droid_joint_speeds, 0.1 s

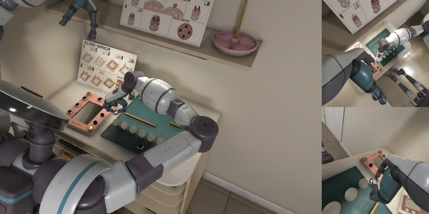R joints 117 33 -85 105 111 -65 -44, 616 67 100, 0 0 -100, -36 93 0, 15, tips 24 32 134, 26 80 135, 9 55 82. L joints 162 39 -88 82 132 -115 45, 574 153 588, -67 0 -74, -71 27 65, 119, tips 21 14 152, 30 -130 154, 6 -130 154. Torso joints 357. Base. Camera -89 -512 1017, 65 28 -70, 42 -91 3

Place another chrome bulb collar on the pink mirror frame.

[-0.01, -0.45, -0.01, -0.52, -0.01, -0.01, -0.08, 1.00, 0.002, 0.015, -0.002, 0.000, 0.000, 0.000, 0.000, 0.011, -0.012, 0.00, 0.00, 0.00, 0.00, 0.00, 0.00, 0.00, 0.00, 0.000, 0.000, 0.000, 0.000, 0.000, 0.000, 0.000, 0.000, 0.000, 0.000, 0.000, 0.000, 0.00]
